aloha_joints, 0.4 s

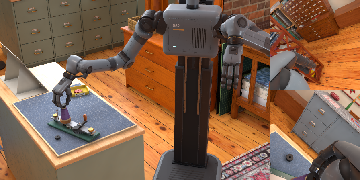R joints -12 30 27 107 23 -71 17, 440 -595 154, 0 0 -100, 83 -56 0, 21, tips 16 28 123, 25 66 124, 6 65 124, -13 41 57. L joints 41 64 -19 130 58 -98 54, 557 214 432, 0 1 -100, -100 1 0, 96, tips 17 13 122, 29 -106 123, 6 -107 125, -18 -107 121. Torso joints 722. Base. Camera 1976 253 1094, -85 -26 -45, -27 96 -3
[0.722, 1.121, -0.323, 2.267, 1.007, -1.706, 0.939, 1.00, 0.017, 0.013, 0.122, 0.029, -0.106, 0.123, 0.006, -0.107, 0.125, -0.018, -0.107, 0.121, -0.202, 0.520, 0.472, 1.868, 0.408, -1.239, 0.292, 0.22, 0.016, 0.028, 0.123, 0.025, 0.066, 0.124, 0.006, 0.065, 0.124, -0.013, 0.041, 0.057, 0.722, 0.000, 0.000, 0.000]

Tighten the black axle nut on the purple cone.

[0.722, 1.120, -0.326, 2.265, 1.004, -1.704, 0.938, 1.00, 0.017, 0.013, 0.122, 0.029, -0.106, 0.123, 0.006, -0.107, 0.125, -0.018, -0.107, 0.121, -0.211, 0.760, 0.538, 1.674, 1.132, -1.268, -0.575, 0.24, 0.017, 0.028, 0.123, 0.025, 0.066, 0.124, 0.006, 0.067, 0.124, -0.013, 0.040, 0.058, 0.723, 0.000, 0.000, 0.000]
